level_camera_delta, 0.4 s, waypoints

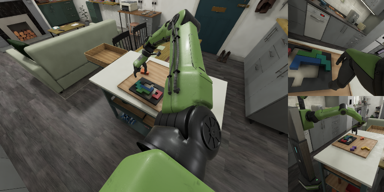R -27 459 568, 3 100 -2, -88 2 -47, 41, tips 15 8 124, 15 85 125, 6 44 74, -10 40 66. Base. Head -53 52. Camera 548, 0 78 62, 100 0 0

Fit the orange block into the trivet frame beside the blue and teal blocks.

R520480592515562505501t500500500i500500500m500500500r500500500 B500500500
